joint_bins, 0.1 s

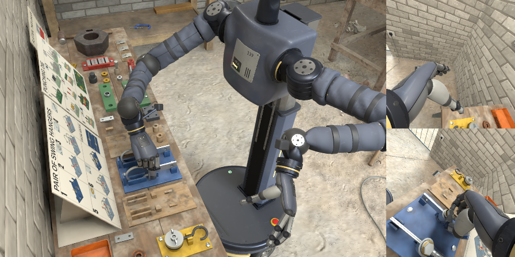R joints 57 16 -63 81 79 -69 -38, 521 46 62, -1 1 -100, 0 100 1, 4, tips 18 33 106, 18 59 108, 7 45 63, -10 43 56, -22 41 51. L joints 70 105 -75 136 35 -69 156, 447 483 247, 78 -13 -61, -4 -99 15, 96, tips 15 12 123, 21 -106 124, 4 -106 125, -13 -107 122, -28 -104 102. Torso joints 738. Base. Camera 864 797 1025, -41 -60 -69, -84 54 3

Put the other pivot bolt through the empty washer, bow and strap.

128 129 127 131 125 129 134 0 128 128 128 128 128 128 128 128 128 128 128 128 128 128 128 128 128 128 128 128 128 128 255 128 128 128 128 128 128 128 128 128 128 128 128 128 128 128 128 128 128 128
